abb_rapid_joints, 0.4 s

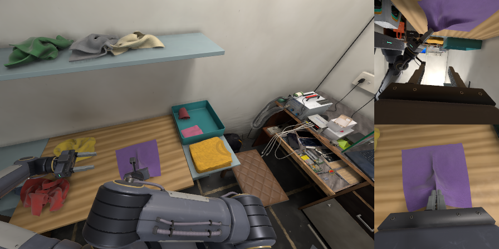R joints -77 80 -31 101 -85 12 -35, 435 143 841, 65 4 -76, 6 -100 0, 2. L joints 53 53 25 70 25 92 52, 472 321 987, 0 -97 -25, 100 0 0, 60. Torso joints 559. Base. Camera 49 -18 1572, 65 -19 -73, -28 -96 0
T_ROB_R: MoveAbsJ [-76.9,79.5,-31.4,100.6,-84.9,12.5,-35.4], vmax, fine, tool0;
T_ROB_R: g_MoveTo 2.0;
T_ROB_L: MoveAbsJ [52.7,53.3,24.9,70.0,25.3,92.5,52.3], vmax, fine, tool0;
T_ROB_L: g_MoveTo 59.8;
Set_torso [559.0];
Set_base [0.0,0.0,0.0];

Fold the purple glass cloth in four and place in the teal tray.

T_ROB_R: MoveAbsJ [-57.7,62.0,-13.0,97.5,-64.6,27.9,-75.8], vmax, fine, tool0;
T_ROB_R: g_MoveTo 0.0;
T_ROB_L: MoveAbsJ [52.7,53.1,24.9,70.6,25.4,92.0,52.1], vmax, fine, tool0;
